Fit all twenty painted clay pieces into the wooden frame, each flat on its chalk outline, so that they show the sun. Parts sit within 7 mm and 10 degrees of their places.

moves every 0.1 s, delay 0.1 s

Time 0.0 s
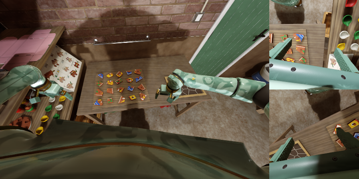C559 R553642317501600500401501513110e611564281 L387629313500600500401500513110e368566244 E507558

hold
B501495500
B504483500
R502500500 B508469500
B510459500
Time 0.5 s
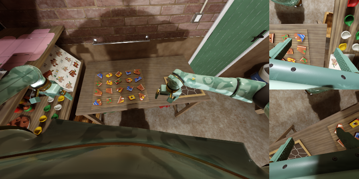C559 R554641317501600500401501513110e613564281 L388630313501600500401501513110e370566245 E507558

B510456500
B509461500
B506474500
B502490500
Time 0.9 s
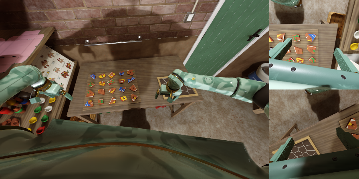C559 R552642317500600500401500513110e609564280 L387629313500600500401500513110e365566244 E507558

hold
hold
hold
hold
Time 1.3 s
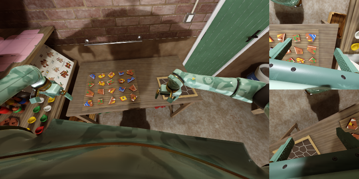C559 R553641317501600500401501513110e612564281 L388630313500600500401500513110e368566245 E507558

hold
hold
L498500499
hold
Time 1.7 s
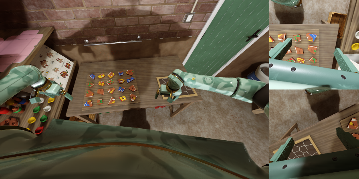C559 R553641317501600500401501513110e611564281 L387629313500600500401500513110e368566244 E507558

hold
R507491502500502500500 L505492508500498500500
R512481504500503500500 L509483517500496500500
R518472505500505500500 L513475526500495500500e496480531
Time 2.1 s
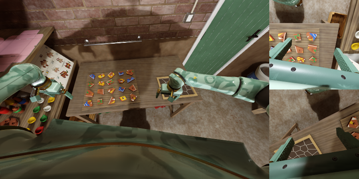C559 R555638318501600500401501515110e613562280 L389626317500600500401500510110e366562249 E507558

R523467506500506500500 L517471530500494500500e501489534
R526463506500506500500 L520467532500493500500e507502534
R527462505500507500500 L524466532500493500500e512509536
R527461503499507500500 L527466532501493500500e516509540
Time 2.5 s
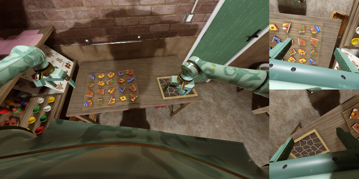C559 R566622320500600500403500525110e620552275 L398613330500600499400500501110e369561264 E507558

R528460503499507500500 L529466532501493499500
R529460502500507500500 L532466531500493499500
R529461501500507500500 L534466530500493500500
R529461499500507500500 L536466528501492500500
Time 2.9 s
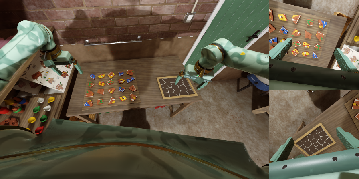C559 R578605321500600500406500535110e627543268 L412598344500600499400500491110e378561283 E507558

R529460498500507500500 L538466525501492500500
R529460497500507500500 L539467523501493499500
R529461496499507500500 L540467521501493499500e522471533
R529461495499507500500 L541468519500493500500e524468531
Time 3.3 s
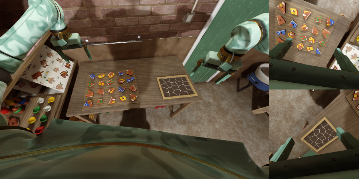C559 R591587320500600500410499545110e631535260 L429584354500600500402500480110e388552298 E507558

R529461493500507499500 L542468517500493500500e526469527
R525467493500506499500 L537473513501494499500e524473522
R518475494500505500500 L528479508501495499500e519482515
R509485496 L516488504
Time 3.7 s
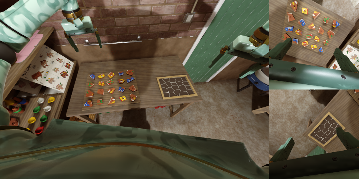C559 R601573317499600500415499553110e633530254 L444573360499600500404499471110e398541308 E507558

R503494499
hold
hold
hold
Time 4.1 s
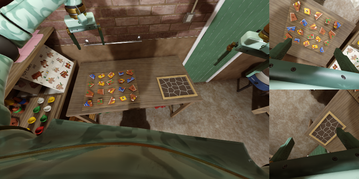C559 R603572317500600500415500553110e634529253 L446572360500600500404500470110e399540309 E507558

R500501499 L501501499
R500503500e500505501 L500503499e498497500
R500507500e500509501 L500507500e497497499
R500511500e500512501 L499511500500499500500e497502499
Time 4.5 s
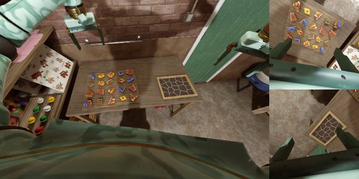C559 R603572317500600500415500553110e634530253 L446572360500600500404500471110e399538309 E507558

R500514500e500515501 L500514500e497506499
R500518499e500519501 L500518500e498510499
R500521499e500519500 L500520500e498513499
R500524499e501521500 L500523500e497516499
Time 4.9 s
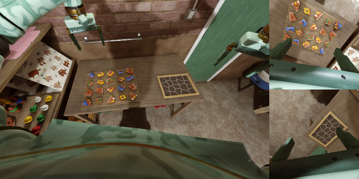C559 R603573317500600500415500553110e634530253 L446573360500600500405500470110e398535308 E507558

R500521500e500520501 L500522499e498515500
R500520500e500520501 L500520499e498515500
R500521499e500522501 L499522499e498518500
R500523499e501523501 L500522500e498519501
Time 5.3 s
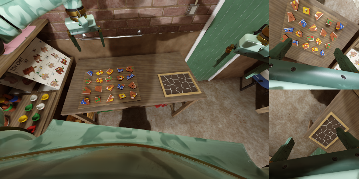C559 R602574316500600500415500553110e634530252 L446574359500600500405500470110e396533307 E507558

R500522500e501522502 L500521500e498519501
R500519500e500520502 L500519500e499517501
R500517499e500519502 L500518500e499516501
R499517499e501519501 L500518499e498515501
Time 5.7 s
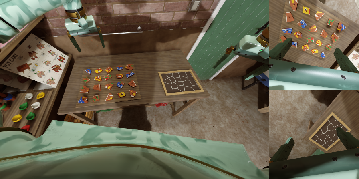C559 R602574315500600500415500553110e634531251 L446574358500600500405500470110e396532306 E507558

R500520500e501521502 L500520499e498517501
R500520500499500500500e501521502 L500520500e499518502
R500521500e501521502 L500520500e499519502
R500519500e501520501 L500518500e498518501
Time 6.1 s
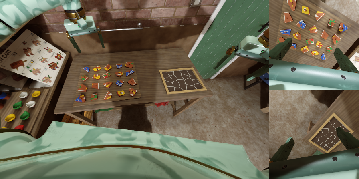C559 R602574313500600499415500553110e634531250 L446574356500600500405500470110e395531305 E507558

R500518499e501520500 L500518500e498517501
R499518499e501520501 L500519499e498517501
R500518499e501518501 L500518499e498516501
R500514500e501515500 L500514500e499513502
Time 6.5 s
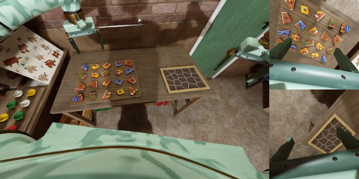C559 R602575312500600499415500553110e635532249 L446575355500600500405500470110e394531304 E507558

R500515500e501517501 L500515500e499515502
R500516499e501518501 L500516499e498516502
R500519500e502521501 L500519500e498517502
R500522500e502524501 L500522500e497519502
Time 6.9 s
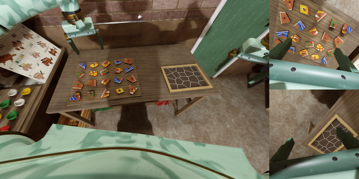C559 R602573310500600499415500553110e635531247 L445573353500600500405500470110e393529303 E507558

R500523500e502524501 L500523500499500500500e498521503
R500522500e502524501 L500522499e498521503
R500521499e502523501 L500521499e497520502
R500521499e502522501 L500521500e497520502
